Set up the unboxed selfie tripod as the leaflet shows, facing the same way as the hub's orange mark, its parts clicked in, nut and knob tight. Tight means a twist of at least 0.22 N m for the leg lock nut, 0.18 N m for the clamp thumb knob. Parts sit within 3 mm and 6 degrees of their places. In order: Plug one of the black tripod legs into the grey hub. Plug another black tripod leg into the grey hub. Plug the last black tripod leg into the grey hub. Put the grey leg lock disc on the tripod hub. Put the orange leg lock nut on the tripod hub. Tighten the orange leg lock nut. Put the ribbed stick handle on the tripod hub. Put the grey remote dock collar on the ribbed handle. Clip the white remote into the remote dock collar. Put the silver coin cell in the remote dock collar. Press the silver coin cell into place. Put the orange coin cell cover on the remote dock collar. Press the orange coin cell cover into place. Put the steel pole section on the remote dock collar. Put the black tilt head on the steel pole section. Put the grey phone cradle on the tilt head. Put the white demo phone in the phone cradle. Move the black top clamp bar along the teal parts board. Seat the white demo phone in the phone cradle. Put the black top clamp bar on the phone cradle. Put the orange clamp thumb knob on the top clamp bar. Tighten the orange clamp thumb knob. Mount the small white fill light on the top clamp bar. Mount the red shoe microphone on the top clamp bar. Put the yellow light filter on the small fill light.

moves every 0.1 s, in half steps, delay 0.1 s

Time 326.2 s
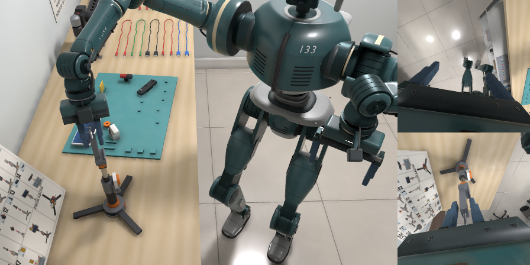C545 R430683413507597476596500528032e454616496 L576668379500600499415501553110e650626389

R476476547498506500540
R463508566494510500534
R454540584492514500500e476528589
R448564594490514500500
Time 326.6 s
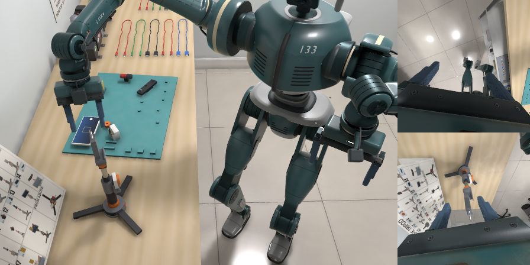C545 R426677423506596474597500524068e453614506 L576668379500600499415500553110e650626389

R448578596490514500500
R450586592490516500500
R452590588492516500500
R454596586492514498500
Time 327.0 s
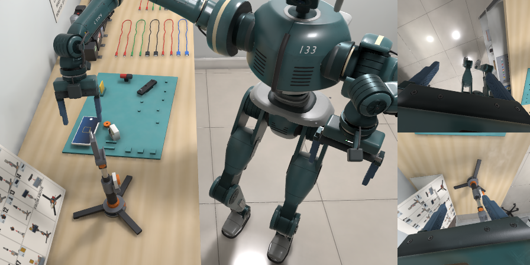C545 R414693443503594466599501513084e448624526 L576668379500600499415500553110e650626390

R456598582492512498500
R456602582492512500500e499576558
R456604578492512500500e502574546
R458608576492512500500
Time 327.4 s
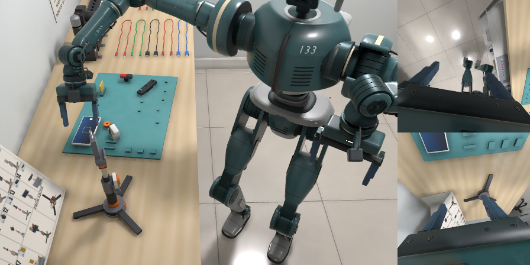C545 R404714461501591459600500503084e447640540 L576668379500600499415500553110e650626390

R461608574494512500500
R463606572494512500500
R469590559496510500500
R480560535496506500500e487508471
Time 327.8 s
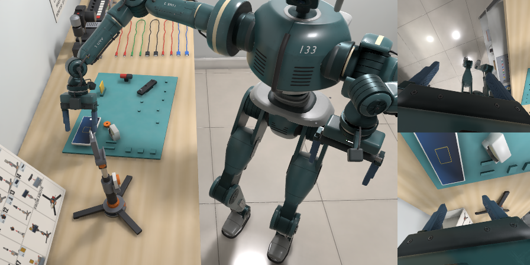C545 R396737476499589454600499495084e447650543 L576668379500600499415500553110e650626390

R489536518e489500471
R493532516500502500500e488494463
R497530514500502498500e486482447
R494520510500502500500e488480447
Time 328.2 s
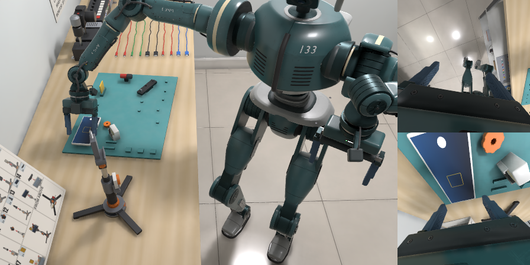C545 R393748482498588452600498492084e444650534 L576668379500600499415501553110e650626389

Re495490474
hold
hold
R502502498e497494484
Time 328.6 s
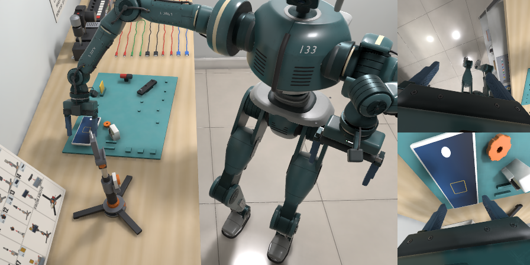C545 R392750483497588452600498491084e443649530 L576668379500600499415500553110e650626389

R500502498498500500500e495488470
Re497490476
hold
hold
